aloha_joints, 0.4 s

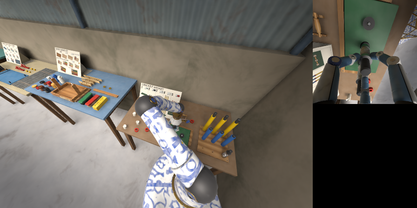R joints -45 64 -55 115 77 49 164, 465 11 123, -1 0 -100, -76 66 0, 27, tips 0 -21 145, 20 10 146, -18 11 146. Torso joints 575. Base. Camera 19 153 917, 66 2 -75, 2 -100 0
[-0.792, 1.125, -0.951, 2.014, 1.338, 0.853, 2.871, 0.19, 0.000, -0.021, 0.145, 0.020, 0.010, 0.146, -0.018, 0.011, 0.146, 0.575, 0.000, 0.000, 0.000]

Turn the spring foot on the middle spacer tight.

[-0.789, 1.116, -0.947, 2.012, 1.321, 0.849, 2.771, 0.21, 0.000, -0.023, 0.146, 0.022, 0.011, 0.146, -0.019, 0.012, 0.146, 0.575, 0.000, 0.000, 0.000]
